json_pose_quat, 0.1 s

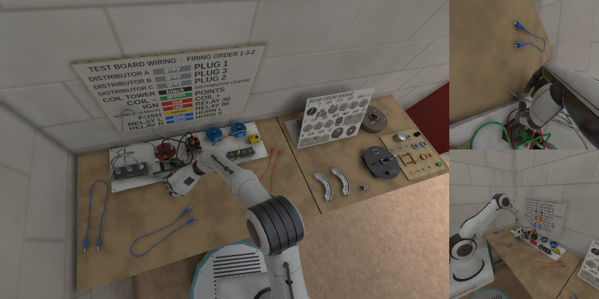R 608 348 25, 45 47 -76, -82 54 -16, 14, tips 24 42 155, 25 92 156, 9 62 105, -14 57 94, -30 56 84. Base. Camera 300 244 989, 42 -14 -89, -9 -99 11
{"arm": {"position": [0.608, 0.348, 0.025], "rotation": [0.335, -0.468, 0.812, 0.096], "gripper": 0.014, "thumb": [0.024, 0.042, 0.155], "index": [0.025, 0.092, 0.156], "middle": [0.009, 0.062, 0.105], "ring": [-0.014, 0.057, 0.094], "little": [-0.030, 0.056, 0.084]}, "base": [0.000, 0.000, 0.000]}

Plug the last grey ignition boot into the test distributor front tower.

{"arm": {"position": [0.611, 0.351, 0.020], "rotation": [0.336, -0.468, 0.812, 0.096], "thumb": [0.025, 0.041, 0.155], "middle": [0.009, 0.062, 0.106], "little": [-0.031, 0.056, 0.084]}}
